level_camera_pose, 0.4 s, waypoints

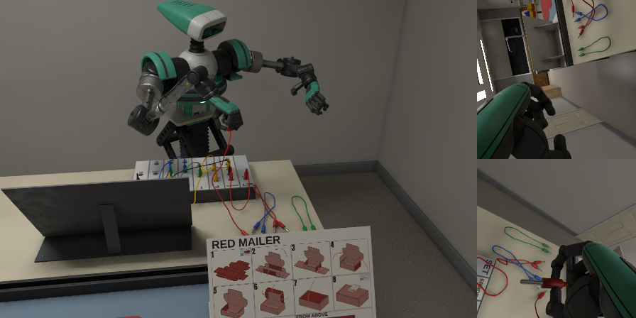R -34 608 1312, -2 99 -14, 98 -1 -21, 1, tips 17 34 106, 25 56 107, 7 45 62, -10 43 55, -22 42 51. L 359 650 1595, 68 59 -44, 54 1 84, 17, tips 17 -24 106, 17 -70 107, 6 -43 74, -10 -40 66, -22 -39 60. Base. Camera 924, 0 48 88, 100 0 0
R492652578498599486598499479001t500500500i500500500m500500500r500500500l500500500 L590662649568559456554501584017t500500500i500500500m500500500r500500500l500500500 B500500500

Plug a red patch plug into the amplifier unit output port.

R492641578500595467600499497000t502507497i496494496r500501500 L574659640561557444567502574017m500500501l501500500
